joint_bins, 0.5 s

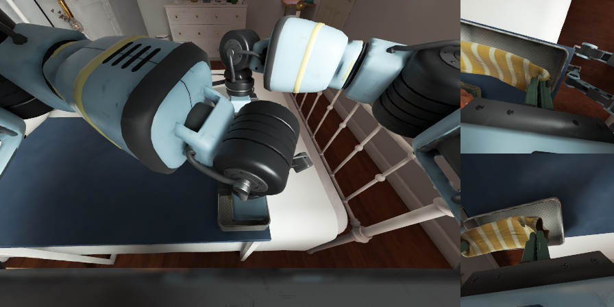R joints 131 9 -97 70 -71 93 -31, 547 -22 909, -17 0 -98, 98 2 -17, 3. L joints 138 8 -94 121 -86 85 25, 348 -25 910, 18 1 -98, -98 -3 -18, 4. Torso joints 338. Base. Head 0 52. Camera 212 0 1232, 62 0 -78, 0 -100 0

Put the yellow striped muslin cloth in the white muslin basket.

120 127 126 121 127 127 122 11 122 123 119 128 114 124 134 13 128 128 128 128 128 128
